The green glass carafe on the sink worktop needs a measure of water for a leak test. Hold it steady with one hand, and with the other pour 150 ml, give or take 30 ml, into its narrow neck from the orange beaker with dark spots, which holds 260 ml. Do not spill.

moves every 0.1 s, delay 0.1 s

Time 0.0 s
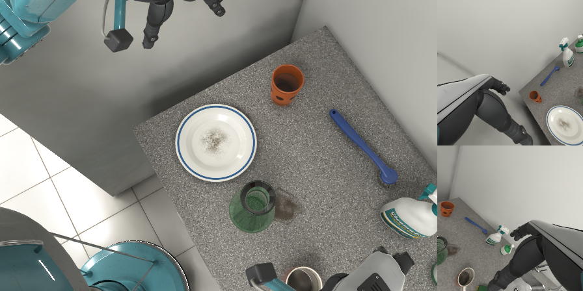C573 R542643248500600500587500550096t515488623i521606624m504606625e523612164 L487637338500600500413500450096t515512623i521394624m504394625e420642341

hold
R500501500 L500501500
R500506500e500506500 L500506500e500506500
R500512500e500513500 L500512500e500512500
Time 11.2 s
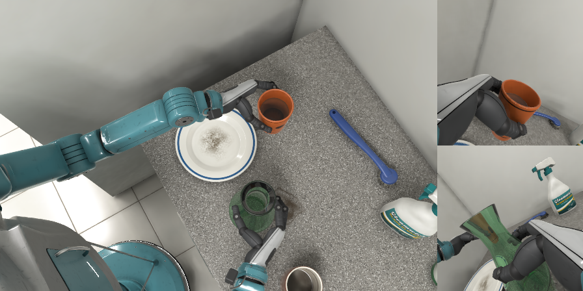C573 R519737287465523591593500536067t516507625i521586625m504592625e488734168 L530727335580542458453500412064t515494624i521415625m504415625e415733313

Rt499523497 L480468460501508500500
L480468461503508501500
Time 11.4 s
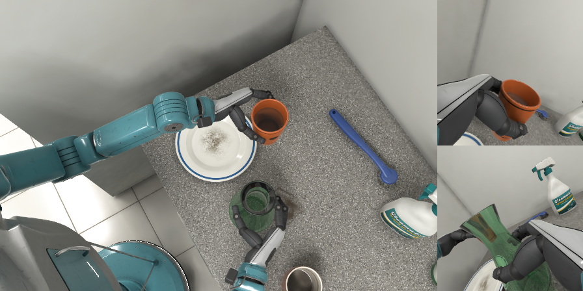C573 R519737287465523591593500536067t516507625i521586625m504592625e488734168 L527723328578543455450500413064t515494624i521415625m503415625e414734313

L481469463508508503500
L482472465513507504500
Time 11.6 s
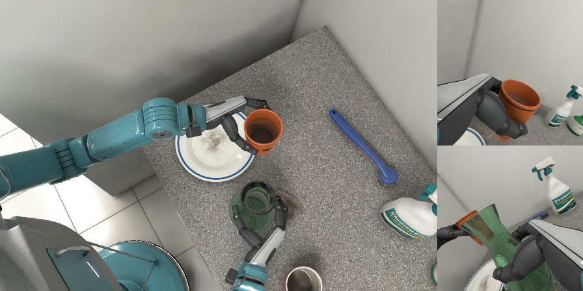C573 R519737287465523591593500536067t516507624i521586625m504592625e488734168 L523716320575545452445502416064t515494624i521415625m503415625e412735312

L485476471515507505500
L488482477514506505500
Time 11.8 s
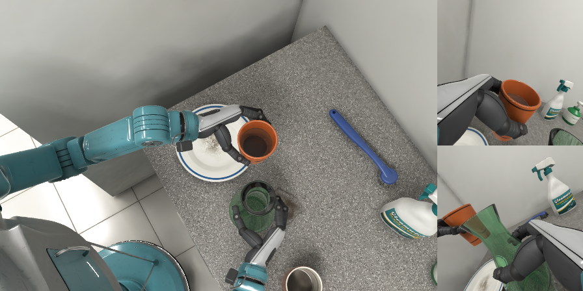C573 R520737287465523591593500536067t515507624i521586625m504592625e488734168 L519711313572552454441509419064t515495624i521415625m503415625e412734313

L491487483512504504500
L493491487509503504500
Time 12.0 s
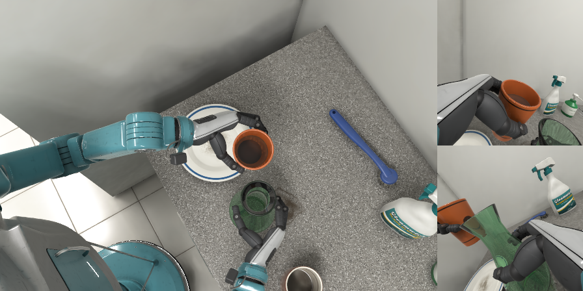C573 R520737287465523591593500536067t515507624i521586625m504592625e488734168 L516708309568559457438514423064t515495624i520415625m503415625e413733315

L496494492507503503500
L497496495505502502500
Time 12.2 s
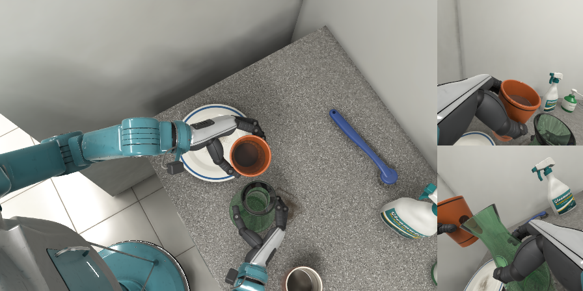C573 R520737287465523591593500536067t515507624i521586625m504592625e488734168 L515707307566563459436518425064t515495624i521415625m503415625e415732316

hold
hold
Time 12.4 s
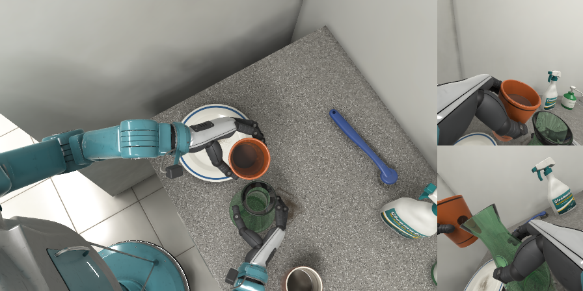C573 R520737287465523591593500536067t515507624i521586625m504592625e488734167 L515706306564566460435519426064t516495624i521415625m503415625e416731316

hold
L502497498505500504500t501476498m501507499
